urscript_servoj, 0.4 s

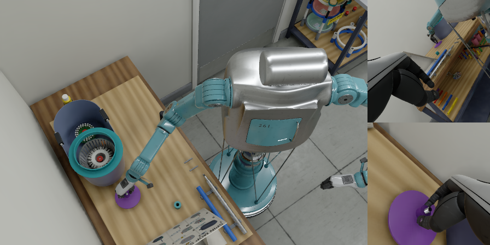R joints -15 28 32 80 11 -50 37, 265 -642 53, 0 0 -100, 48 -88 0, 10, tips 15 29 124, 15 64 125, 7 44 69. L joints 12 72 -40 110 125 -49 -88, 300 241 208, 1 -34 -94, -7 94 -34, 2, tips 15 -34 124, 16 -59 125, 6 -44 74. Torso joints 466. Base. Camera 782 -355 1775, -46 -1 -89, 2 100 -2
servoj([-0.2585, 0.4936, 0.5589, 1.4037, 0.1981, -0.8709, 0.6535]) # right
rq_move(227) # right
set_thumb([0.015, 0.029, 0.124]) # right
set_index([0.015, 0.064, 0.125]) # right
set_middle([0.007, 0.044, 0.069]) # right
servoj([0.2160, 1.2644, -0.6999, 1.9155, 2.1795, -0.8632, -1.5297]) # left
rq_move(250) # left
set_thumb([0.015, -0.034, 0.124]) # left
set_index([0.016, -0.059, 0.125]) # left
set_middle([0.006, -0.044, 0.074]) # left
set_torso([0.466])
set_base([0.000, 0.000, 0.0000])

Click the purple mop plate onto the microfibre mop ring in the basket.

servoj([-0.2835, 0.5030, 0.5795, 1.4745, 0.2155, -0.9289, 0.6549]) # right
rq_move(255) # right
set_thumb([0.016, 0.043, 0.120]) # right
set_index([0.017, 0.051, 0.120]) # right
set_middle([0.007, 0.044, 0.065]) # right
servoj([0.2152, 1.2650, -0.6996, 1.9154, 2.1804, -0.8632, -1.5310]) # left
rq_move(249) # left
set_thumb([0.015, -0.035, 0.124]) # left
set_index([0.015, -0.059, 0.125]) # left
